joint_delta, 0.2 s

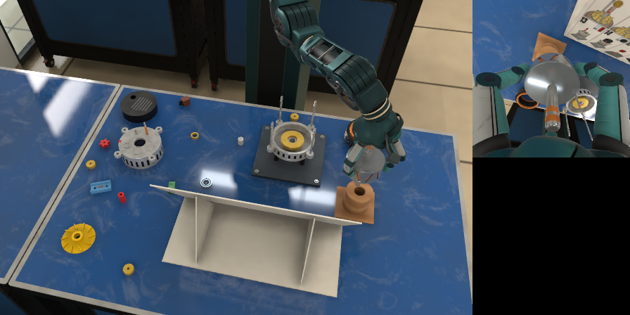R joints -53 50 58 29 -80 134, 395 506 185, 0 0 -100, 19 -98 0, 80, tips 0 -47 152, 43 25 152, -41 24 152. Torso joints 724. Base. Camera 1080 605 981, -52 -35 -78, -55 84 -1

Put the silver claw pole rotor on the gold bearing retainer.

R548465621517402496485t500540485i450471473m548472474 B500500500
